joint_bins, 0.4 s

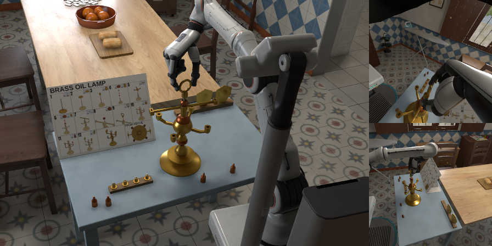R joints -7 32 56 -20 145 -142, 554 183 1143, -31 -8 -95, -27 96 1, 30, tips 21 31 176, 22 101 178, 9 64 89, -14 61 79, -31 59 72. Torso joints 462. Camera -686 578 1975, 75 -24 -62, -27 -96 5

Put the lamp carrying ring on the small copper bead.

128 127 132 131 123 130 27 128 128 128 128 128 128 128 128 128 128 128 128 128 128 128 128
